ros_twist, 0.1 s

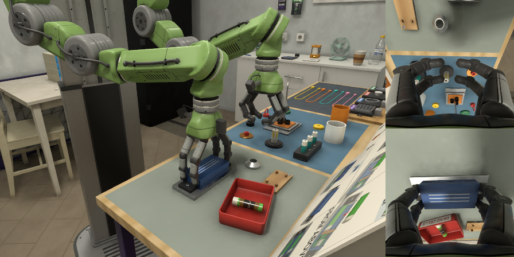R 493 115 36, 0 0 -100, -30 96 0, 106, tips 18 -62 148, 18 60 147, -18 60 147, -18 -61 147. L 459 325 97, 0 0 -100, -96 -29 0, 19, tips 18 18 130, 18 -17 130, -18 -18 131, -18 18 131. Base. Camera 972 -197 386, -80 46 -40, 50 86 -2

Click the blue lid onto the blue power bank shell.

right_twist: {linear: {x: -0.001, y: -0.001, z: -0.029}, angular: {x: 0.00, y: 0.00, z: 0.00}}
right_gripper: {position: 0.091}
right_thumb: {thumb_x: 0.000, thumb_y: 0.000, thumb_z: 0.000}
right_index: {index_x: 0.000, index_y: 0.000, index_z: 0.000}
right_middle: {middle_x: 0.000, middle_y: 0.000, middle_z: 0.000}
right_ring: {ring_x: 0.000, ring_y: 0.000, ring_z: 0.000}
left_twist: {linear: {x: 0.000, y: 0.000, z: 0.000}, angular: {x: 0.00, y: 0.00, z: 0.00}}
left_gripper: {position: 0.020}
left_thumb: {thumb_x: 0.000, thumb_y: 0.000, thumb_z: 0.000}
left_index: {index_x: 0.000, index_y: 0.000, index_z: 0.000}
left_middle: {middle_x: 0.000, middle_y: 0.000, middle_z: 0.000}
left_ring: {ring_x: 0.000, ring_y: 0.000, ring_z: 0.000}
cmd_vel: {linear: {x: 0.000, y: 0.000}, angular: {z: 0.00}}
